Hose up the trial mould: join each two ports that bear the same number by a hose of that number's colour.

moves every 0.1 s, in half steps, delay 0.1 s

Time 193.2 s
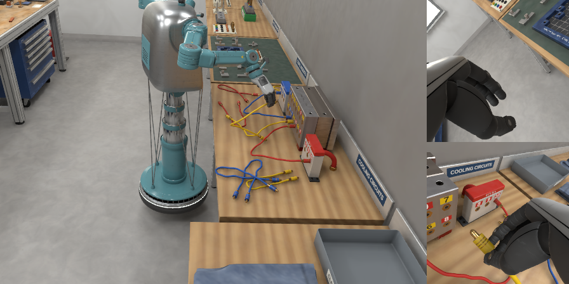C532 R571683641530592525545510411007t514535624i521560626m504555625e473635627 L473688896501600500502500400028t515475624i521432625m504432625e399638875

R455396559517478490500
R462398566516476494500e475506507
R466400572514476498500e496504500
R471402575513476499500e518496495
R476408575513476501500e539492491
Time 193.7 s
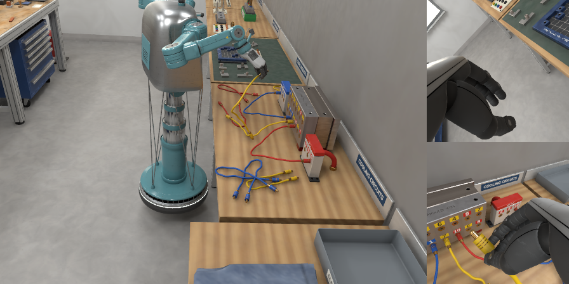C532 R560656658530585543563516424007t513535624i521559626m504555625e467635628 L472688896501600500503500400028t515475624i521432625m504432625e399637875

R483424564510480502500
R488446547505486502500
R495472526504492502500
R500490509
hold
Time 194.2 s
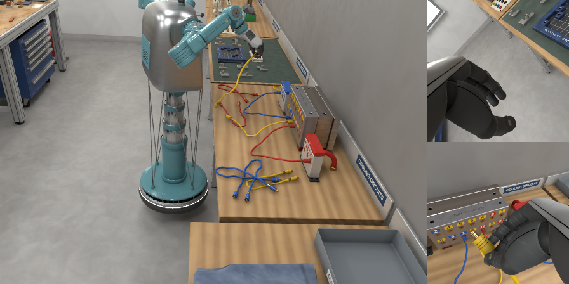C532 R556642670523583550572520433007t513535624i521559626m504555625e474633627 L473688896501600500503500400028t515475624i521432625m504432625e399637875

hold
hold
hold
hold
Rt507541479i498472487m501486493
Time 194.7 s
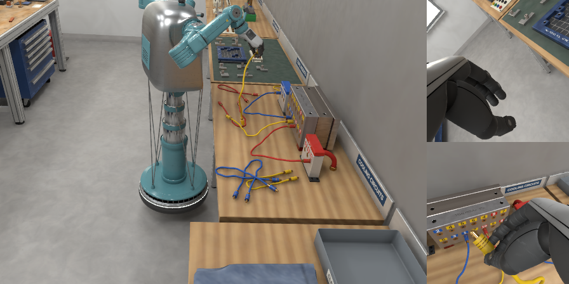C532 R556641670523583551572521433007t513535624i521559626m504555625e474633627 L473688896501600500502500400028t515475624i521432625m504432625e399637875

hold
hold
hold
hold
Rt510542478i496473486m503484491
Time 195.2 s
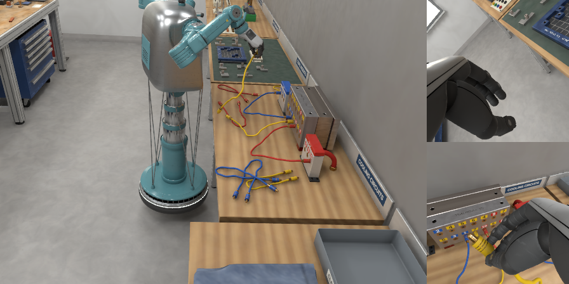C532 R556641670523583551572521433006t510535624i523557626m502556626e474633627 L473688896501600500502500400028t515475624i521432625m504432625e399637875

hold
hold
hold
hold
hold
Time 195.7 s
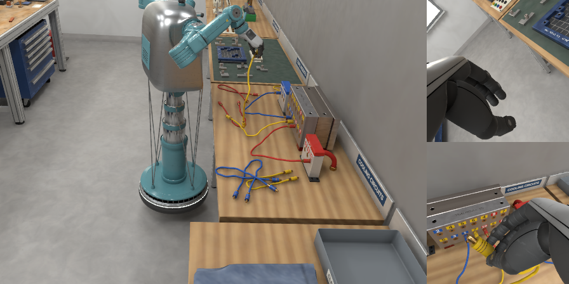C532 R556641670523583551572521434006t510536624i523557625m504556626e474633627 L473688896501600500502500400028t515475624i521432625m504432625e399637875

hold
hold
hold
hold
hold
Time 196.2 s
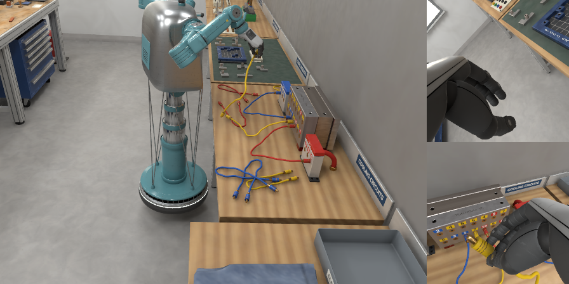C532 R556641670523583551572521433006t509536624i523557625m504556626e474633627 L473688896501600500502500400028t515475624i521432625m504432625e399637875

hold
hold
hold
hold
hold
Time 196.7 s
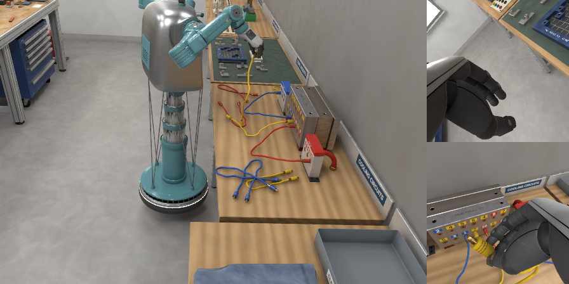C532 R556641670523583551572521433006t509536624i523556625m504557626e474633627 L473688896501600500502500400028t515475624i521432625m504432625e399637875

hold
hold
hold
hold
hold
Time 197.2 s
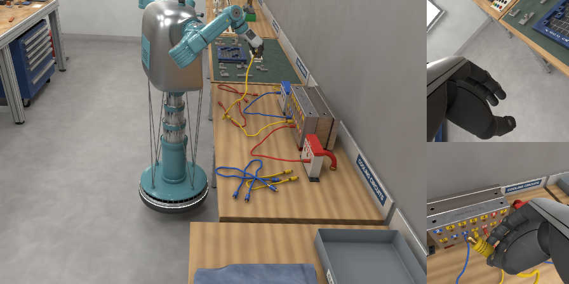C532 R556641670523583551572521433006t509536624i523556625m504557626e474633627 L473688896501600500502500400028t515475624i521432625m504432625e399637875

hold
hold
hold
hold
hold
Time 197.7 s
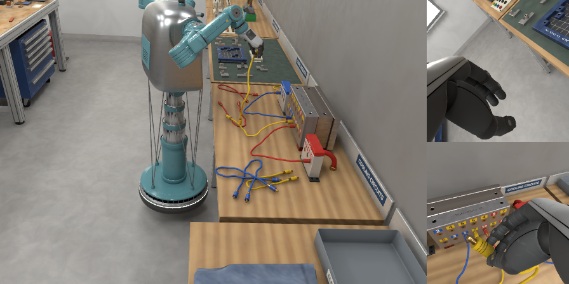C532 R556641670523583551572521433006t509536624i523556625m504557626e474633627 L473688896501600500502500400028t515475624i521432625m504432625e399637875

hold
hold
hold
hold
hold
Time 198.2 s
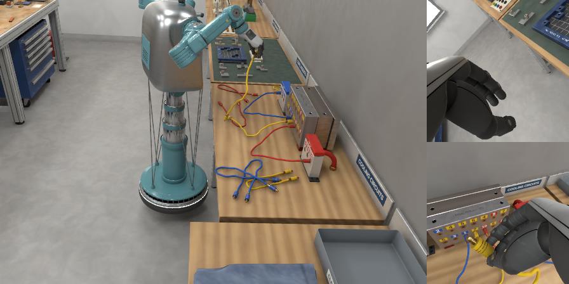C532 R556641670523583551572521433006t509536624i523556625m504557626e474633627 L473688896501600500502500400028t515475624i521432625m504432625e399637875

hold
hold
hold
hold
hold
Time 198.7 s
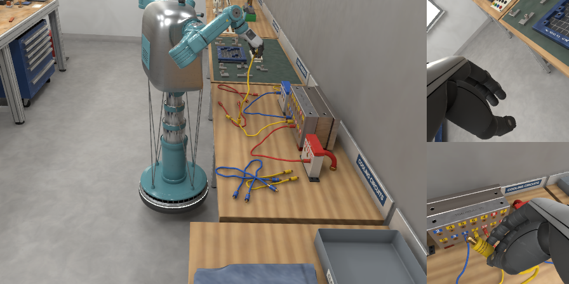C532 R556641670523583551572521433006t509536624i523556625m504557626e474633627 L473688896501600500502500400028t515475624i521432625m504432625e399637875

hold
hold
hold
hold
hold
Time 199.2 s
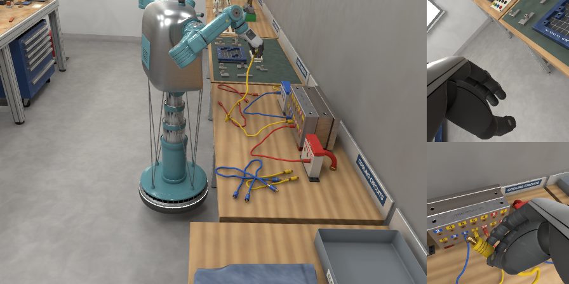C532 R556641670523583551572521433006t509536624i523556625m504557626e474633627 L473688896501600500502500400028t515475624i521432625m504432625e399637875

hold
hold
hold
hold
hold
